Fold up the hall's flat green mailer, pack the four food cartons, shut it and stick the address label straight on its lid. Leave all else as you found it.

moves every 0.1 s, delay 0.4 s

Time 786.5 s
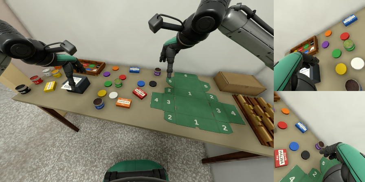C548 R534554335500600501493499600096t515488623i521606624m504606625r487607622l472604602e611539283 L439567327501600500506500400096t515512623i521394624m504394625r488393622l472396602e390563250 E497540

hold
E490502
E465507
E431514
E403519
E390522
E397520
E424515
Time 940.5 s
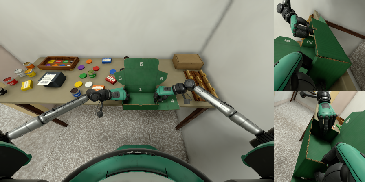C553 R535631330472596494406474520000t512542622i517552625m507545562r490543556l478542551e611579258 L482632335514585550402518498004t514463623i520445623m507444624r490456556l478459551e397576253 E500549

R499500505t500501500i500499500
Rt499499500i498501500
R500499503500500501500t499498500i494502500
Rt500499499i498501499 L501510500
R499498502t501499499i499503499
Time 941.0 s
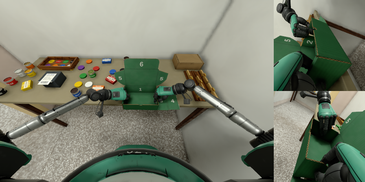C553 R535631330471596496406473520000t513541622i524551626m507545562r490543556l478542551e611579258 L483632335514585550402518498003t514463623i520445623m508444624r490456556l478458551e397576253 E500549

R500489502t502492500i497516500m500499504r500500503l500499503
R501480502t504484501i497522498m500499506r500499504
R502477501t503487502i498514499m500499508r500497504l501498506
R504478500501501501500t501494501i499504499m500500504r500498505l500499503
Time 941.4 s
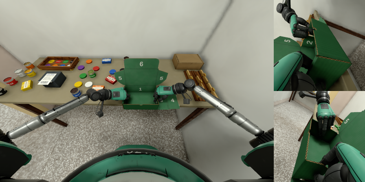C553 R535630331471596496406472520000t511537623i518553626m507545562r490543556l478542551e611579258 L483632335514585550402518497003t514463623i520445623m508444624r490456556l478458551e397576253 E500549

R512481498502502501500t500500501i500498501m500500505r500499505l500500503
R520484495503503501500m500499503l500500502
R530488492504504502500m500500502
R538492489506505503500m500501502r500500502
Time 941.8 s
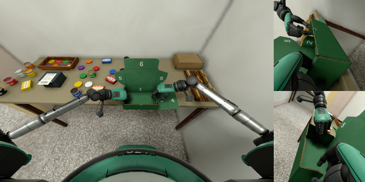C553 R535622331471595496406472520019t515523624i515571625m507543570r490540561l478540556e614576258 L483632335514585550402518497003t514463623i520445623m508444624r490456556l478458551e397576253 E500549

R544495488507506504500l500500501
R545497487507507504500e523464466
R541498489506506503500e519463473
R535499491505505502500l501499501e514464481
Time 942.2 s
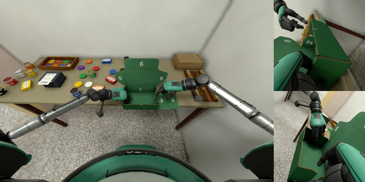C553 R548615327468595506409467524017t514524625i515570626m507543573r490540565l478540558e623568248 L483632335514585550402518497003t514463623i520445623m508444624r490456556l478458551e397576253 E500549

R530499493505504502500e508476481
R519499496503503501500e503489487
Re500499494 L501509500
hold
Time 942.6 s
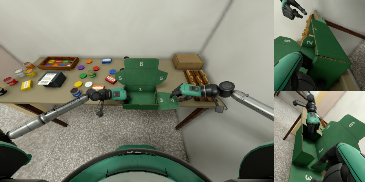C553 R563613323464592517412461528018t514524625i515569626m507544574r490540566l478540559e631552236 L483631335514585550402518497003t514463623i520445623m508444624r490456556l478458551e397576253 E500549

L501510500
hold
hold
R501502501
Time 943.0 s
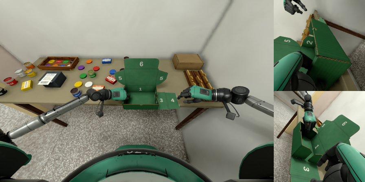C553 R570613322464591522414459530018t514524625i515569626m507544574r490540566l479539560e632550233 L483632335514586550402517497003t514463623i520445623m508444624r490456556l478458551e397576253 E500549

hold
hold
hold
Rt500499500i500501500
Rt500493501i501510501m499500510
